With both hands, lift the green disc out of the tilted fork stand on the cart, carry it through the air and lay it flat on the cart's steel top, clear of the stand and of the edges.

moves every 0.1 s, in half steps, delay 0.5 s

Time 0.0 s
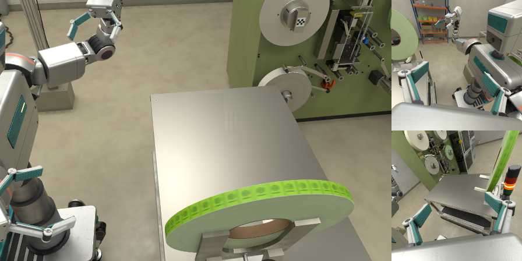C543 R426652363568538563564513424144e377709304 L416639508480539410404509526144e401690587

hold
R510490500504500497500 L506500499499502504500
R525476502507500491492 L513500496496504511492
R545460503512500486500 L525498494491508522500
R563446504517502481487 L537498492491510530487
R577436502521502480500 L547500490490510538500
R585430500523502480483 L555502489491510542482
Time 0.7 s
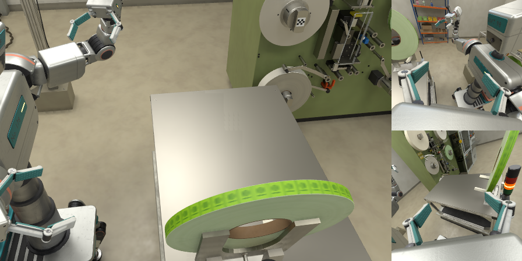C543 R426652363568538563564513424144e377709304 L416639508479539410404509526144e401690587

R589430498523504480500 L559502488493510544500
R592432493524506484483e532488511 L563502490495508545483
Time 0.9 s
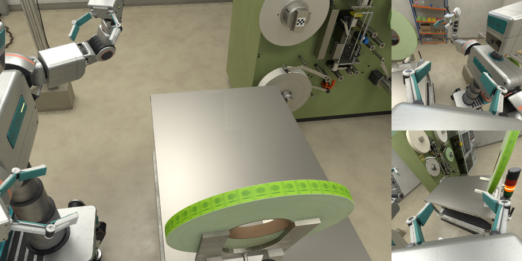C543 R429649364569534564564513424136e378709304 L417639508476536410404504527136e402691585

R594436491520508489500 L567506489499506547500
R595440487519510493494 L569508487501504546495
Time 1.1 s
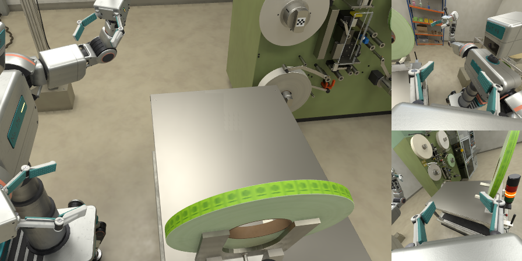C543 R435644364571527565564513425123e380709305 L421638507470531410405495531122e404692582

R597448484516510497500 L572512484505502546500
R596456480512512502500e519454503 L576514482509498545500
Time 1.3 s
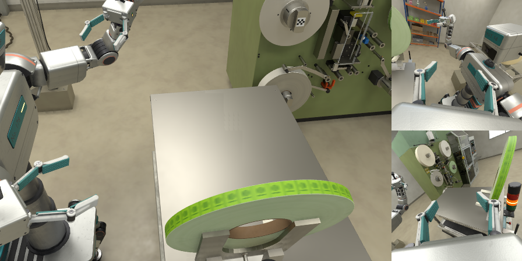C543 R442638364572519566565515425107e381707305 L426639506463524410407484534106e406694579

R597464476510516509500e532448509 L580516479511494545500
R599472472506518513500 L580518479515490542500
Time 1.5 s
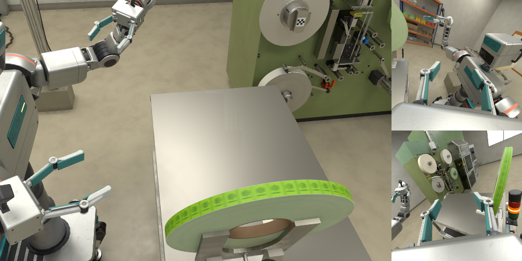C543 R450633363574512566564517425092e384705306 L432639506458518411411472536092e408693576

R596480470501520520500 L581522477517488542500
R594490466498522525500 L581526477519484540500
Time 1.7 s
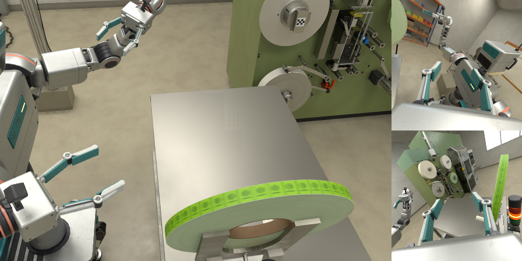C543 R458628362576509565562520424088e384701306 L438640504455513412416459537088e410692573

R587498463493524530500 L581528473518480538500
R581506462489526532500 L579528473520478535500
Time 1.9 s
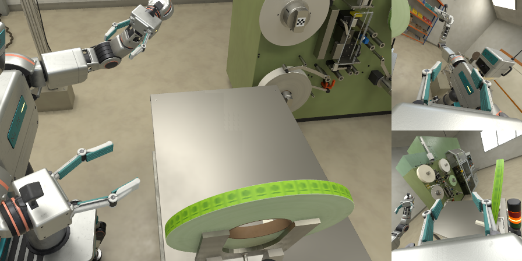C543 R467625360578509562559524423088e387697306 L444641503454510412422447534088e411690570

R571512460485526535500 L575528476519476531500
R562516459484526537500 L571528476519476529500
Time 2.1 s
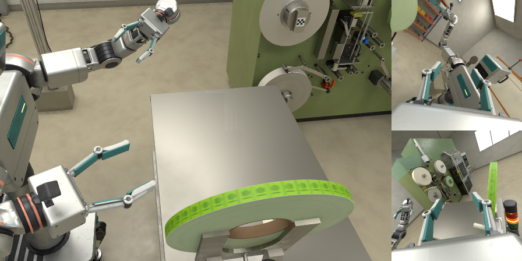C543 R475623358580513558554527420088e391692308 L451643501456508411429437530088e413687567

R550518459483526535500 L565528477518476523500
R541518463483524533500 L556524481516476522500
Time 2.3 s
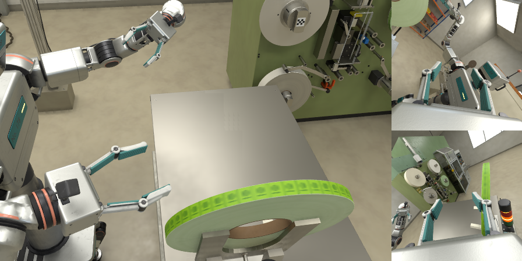C543 R483623355582521553546530417088e396687311 L458645499459508409435427523088e414685564

R529518467486520529500 L546520484513480516500
R522514472487516522500 L537516488510482513500
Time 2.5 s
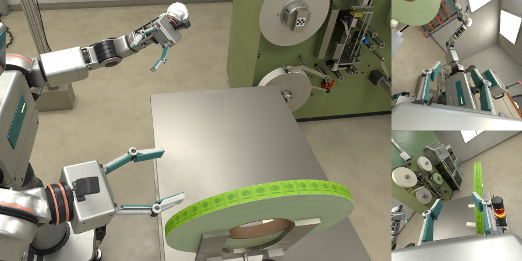C543 R489624352583531546537531413088e400680315 L464647497464510407442420514088e414682561

R513510482490512516500 L525510492507488507500
R506504489
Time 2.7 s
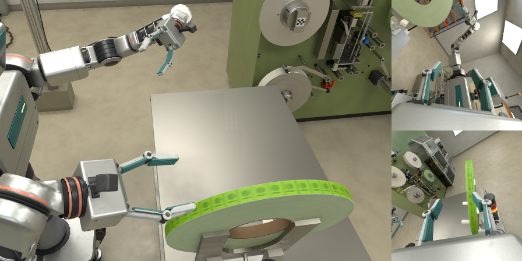C543 R494625348582542539528530409088e403673318 L470650495469512406448415506088e415680558

hold
R500500498
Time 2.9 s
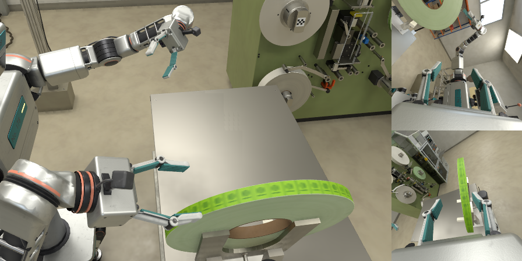C543 R497627345580550532520529406088e404668321 L474652493475514404452412499088e415679557

hold
hold
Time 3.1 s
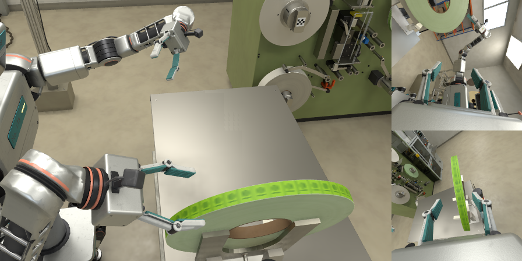C543 R498628343578556528515527405088e405664323 L477653492478516404455411495088e415679557

R515514506
R530528511
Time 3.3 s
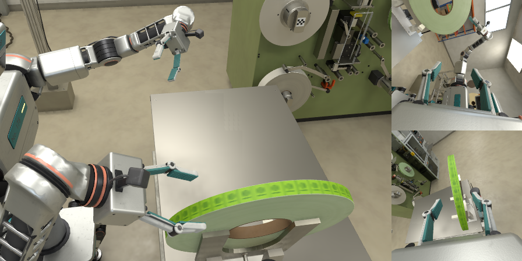C543 R499628343578557526513526404088e405663324 L477653492479516404455411494088e415679557

R550542518
R558548521500498500500
R558548521
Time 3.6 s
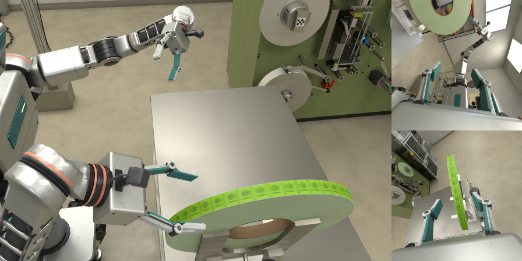C543 R499628343578557526513526404088e405663324 L477653492479517404455411494088e415679557

R552542520
R543534515
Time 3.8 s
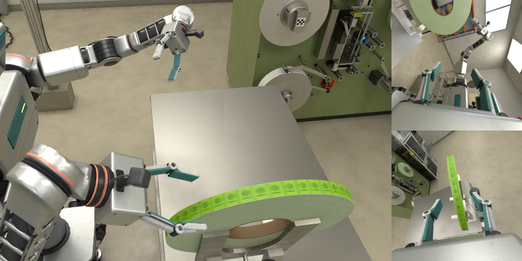C543 R500630344578557526513526404088e406664324 L477653492479517404455411494088e415679557

R534526511
R526518508
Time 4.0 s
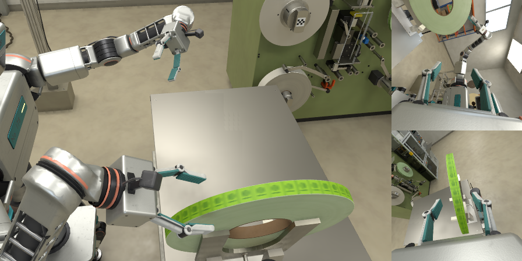C543 R505634345578557526513526404088e408666325 L478653492479517404455411494088e415679557

R517512505
hold
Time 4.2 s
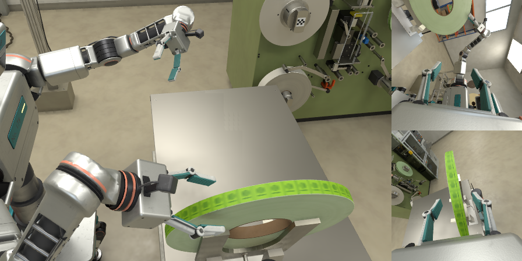C543 R510637347577557527514526404088e410668326 L478653492479517404455411494088e415679557

hold
hold
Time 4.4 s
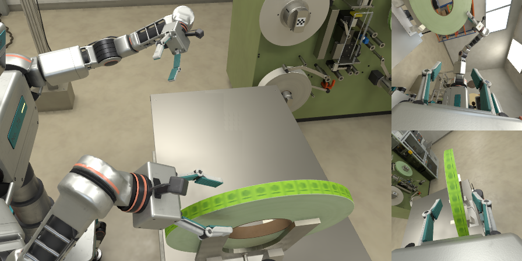C543 R513640348578557527514526404088e411669327 L478653492479517404455411494088e415679557

R500500500502500500460
R500500500500500500460
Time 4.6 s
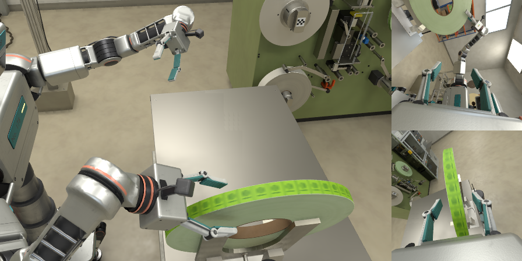C543 R515641349578557527514526404088e412670328 L478653492479517404455411494088e415679557

R500500500500500500460
R500500500500500500460
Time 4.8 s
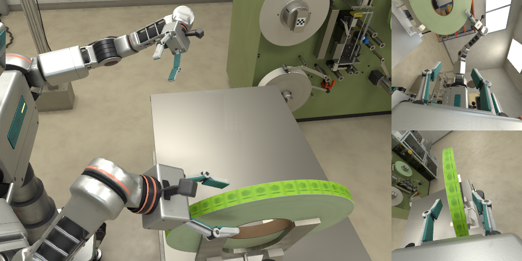C543 R515641349578557527514526404088e412670328 L477653492479517404455411494088e415679557

R500500500500500500460
R500500500500500500460
R500500500500500500460
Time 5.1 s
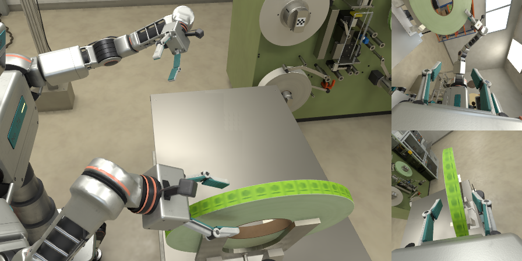C543 R515641349578557527514526404087e412670328 L477653492479517404455411494088e415679557

R500500502500500500490
R500500502500500500490
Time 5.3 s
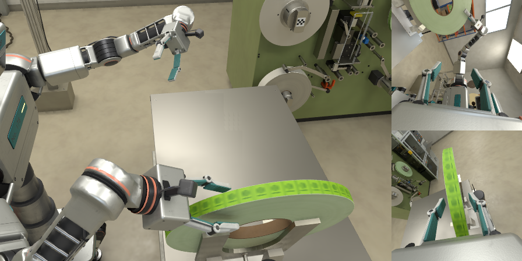C543 R515642349578557527514526404047e412670328 L478653492479517404455411494088e415679557

R500500502500500500490
hold
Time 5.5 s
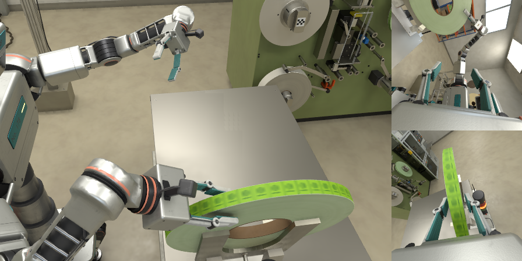C543 R515641349578557527514526404034e412670328 L477653492479517404455411494088e415679557

hold
hold
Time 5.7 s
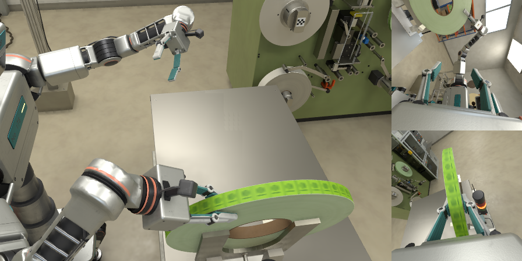C543 R515642349578557527514526404030e412670328 L477653492479517404455411494088e415679557

hold
R497496517496500499500 L504502499500498502500
R496490535490500500500 L510504498503496504500
R492484562481500497500 L514508498503492506500
R488480587473500496500 L518510497505490507500
R485478610467498495500 L522514498506488509500
R483482622465496496500 L528516495506486509500
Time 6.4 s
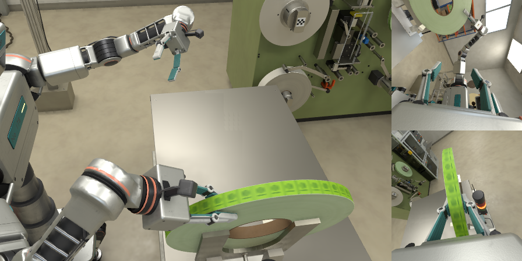C543 R515641349578557526514526404030e412670328 L478653492480517404455411494088e415679557

R482486628465496496500e512454535 L530518495508484509500
R481492631465494496500e505448534 L530518495508484509500
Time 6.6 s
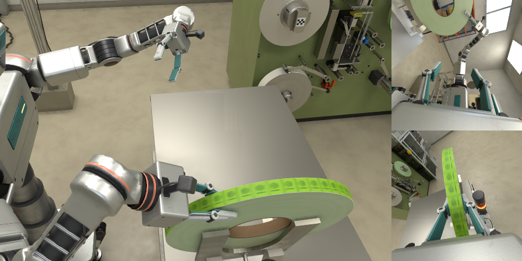C543 R515641352578558524513522403030e413669329 L479654491481517403457410492088e415679557

R481500631465496496500e502442536 L530518495508482509500
R480506629465496496500e501440542 L530520495508482511500
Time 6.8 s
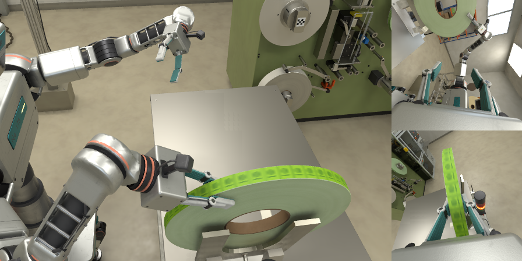C543 R514639360579559517512513402030e414667331 L481655491484518403459409490088e415679557

R482514627465496496500e502440548 L532520495508482511500
R481520623465498496500e501438555 L532518495508480509500
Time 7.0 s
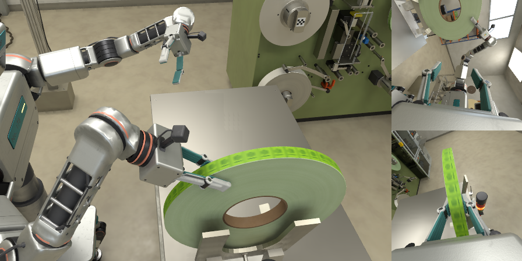C543 R513637370580559511512502401030e415664334 L483656490487520403462408486088e415680557

R483528618465498496500e499438559 L531518493508480509500e502518502
R482534616465498494500e499440567 L532518495508480509500
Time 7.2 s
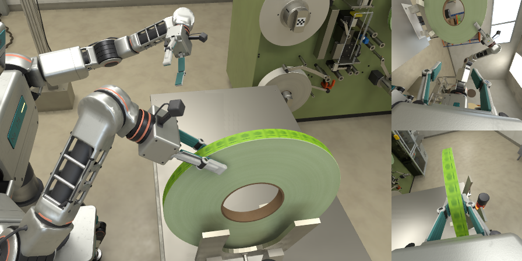C543 R511637381581559504513490401030e415658337 L485658490491522403466408482088e415680557

R482540612466498493500e498440573 L532518495508478509500
R483544610466498493500e495440582 L531518493508478509500
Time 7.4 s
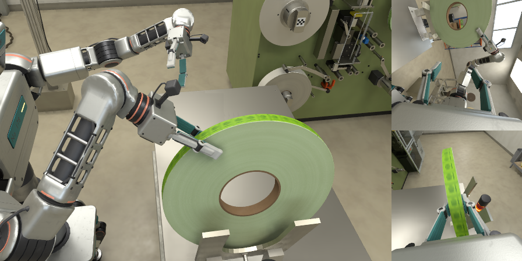C543 R510638392581558498513478403030e416653341 L488660490496524403470407478088e415681557

R483546608466498493500e496446590 L532514495508478509500
R483550606468498493500e510464596 L530514495507478507500
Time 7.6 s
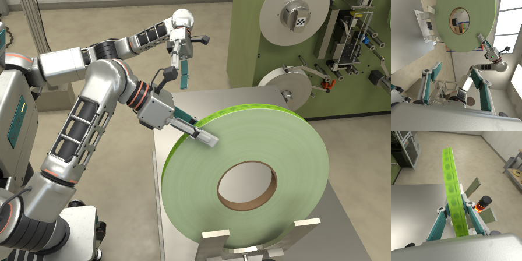C543 R508641403582556491513467407030e416647347 L491661489500526404474407475088e415682557

R483552604468498493500e516480601 L530516495507478507500
R483552604470498491500 L528516497505478507500
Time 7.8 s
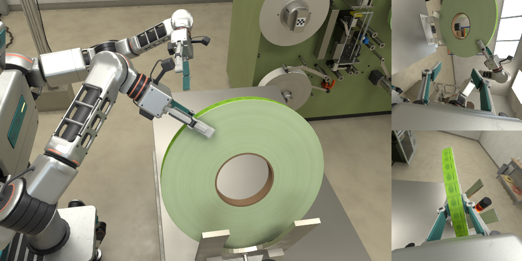C543 R507645413583554485512456411030e416642353 L494663489505529404478407471088e416684557

R481556606470498489500 L526514500505478507500
R479558605470496489500 L527514502505476507500
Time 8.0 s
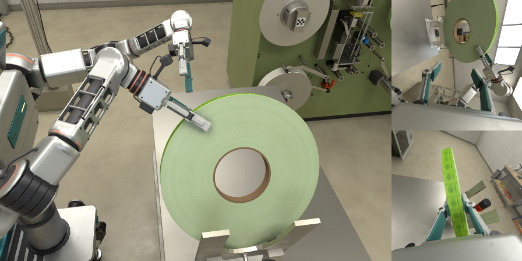C543 R505650422584551479512446417030e415637361 L496664488511531405482407468088e416685558

R478560603470496489500 L526512500507476507500
R479564597470496489500 L524514500507476507500
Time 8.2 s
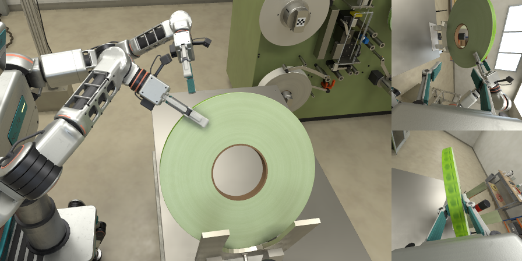C543 R504655430584548473512437424030e417634371 L499666488516533407487407465088e416686558

R481564584472494488500 L522512500505478505500
R485560569476494490500 L519510503505480505500
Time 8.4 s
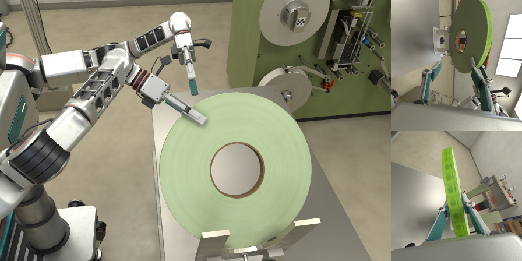C543 R504662438584544468511428431030e418634381 L502667487521535409491408462088e416687558

R486546553482494491500 L515508504503484504500
R490532540489496494500 L510506500503488504500
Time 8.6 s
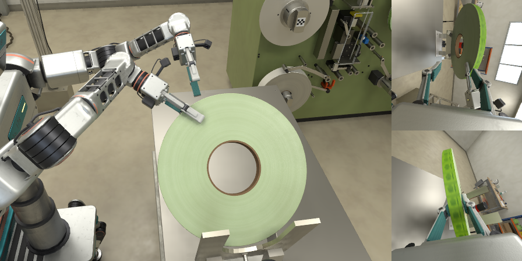C543 R502668446585539463510421439030e419634391 L504669487526538411496408460088e415687558

R492512528 L504504501502492502500
R493498517501496494500
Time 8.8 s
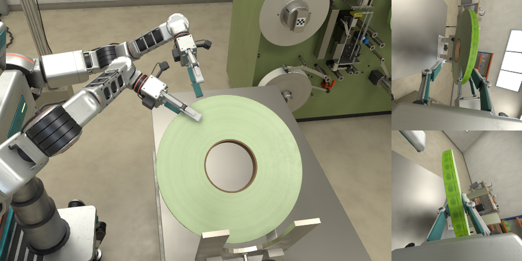C543 R501675453585533460509415448030e419636401 L507670487531540414501409458088e415688559

hold
hold
